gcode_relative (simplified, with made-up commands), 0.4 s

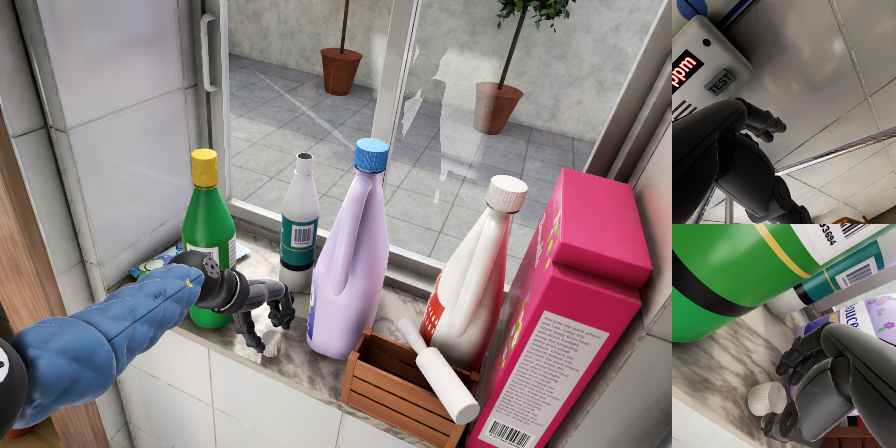R 434 -539 40, 3 -34 -94, 100 -7 5, 43, tips 17 17 123, 26 76 124, 6 76 125, -13 40 67. L 478 250 477, 0 0 -100, -100 0 0, 96, tips 17 13 122, 29 -106 123, 6 -107 125, -18 -107 121. Camera -23 -793 630, 78 28 -56, 40 -91 11

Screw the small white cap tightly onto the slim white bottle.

T1 G91 G1 X0.1 Y0.8 Z-15.3 A0.0 B0.0 C0.0 S43.2
